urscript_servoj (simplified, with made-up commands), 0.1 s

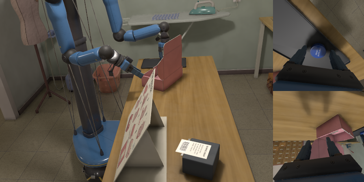R joints -2 -1 111 34 -76 -51, 532 -83 133, 49 55 -67, -79 61 -7, 52. L joints 30 -1 104 4 -101 -57, 400 385 27, 8 -4 -100, 46 89 1, 78. Torso joints 770. Base. Camera 1409 -1092 749, -59 65 -48, 77 63 -10
right: servoj([-0.0279, -0.0178, 1.9338, 0.5888, -1.3195, -0.8859])
right: rq_move(115)
left: servoj([0.5304, -0.0123, 1.8216, 0.0738, -1.7560, -0.9935])
left: rq_move(44)
set_torso([0.770])
set_base([0.000, 0.000, 0.0000])

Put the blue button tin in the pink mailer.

left: servoj([0.5279, -0.0125, 1.7978, 0.0722, -1.7296, -0.9948])
set_base([0.000, 0.000, -0.0003])
